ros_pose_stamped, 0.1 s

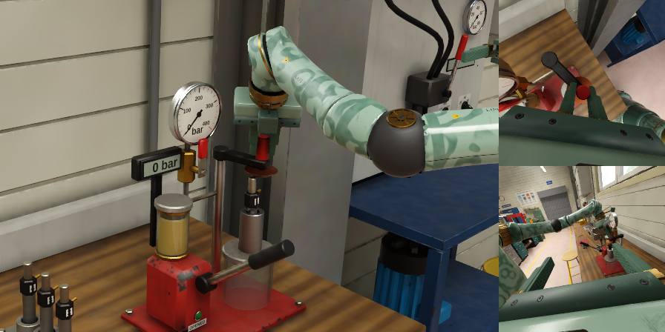R 392 -58 1312, 11 99 -7, 99 -11 2, 110. L 607 333 1167, 32 -32 -89, -70 -71 0, 21. Camera -305 1375 1634, 63 -70 -34, -73 -68 6
right_pose: {position: {x: 0.3920, y: -0.0581, z: 1.3117}, orientation: {x: -0.540, y: -0.492, z: -0.513, w: 0.452}}
right_gripper: {position: 0.1100}
left_pose: {position: {x: 0.6066, y: 0.3328, z: 1.1667}, orientation: {x: 0.901, y: -0.368, z: 0.214, w: 0.088}}
left_gripper: {position: 0.0214}

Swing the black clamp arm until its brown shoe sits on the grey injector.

right_pose: {position: {x: 0.3915, y: -0.0580, z: 1.3118}, orientation: {x: -0.540, y: -0.491, z: -0.512, w: 0.452}}
left_pose: {position: {x: 0.6079, y: 0.3610, z: 1.1645}, orientation: {x: 0.885, y: -0.409, z: 0.204, w: 0.091}}
left_gripper: {position: 0.0000}
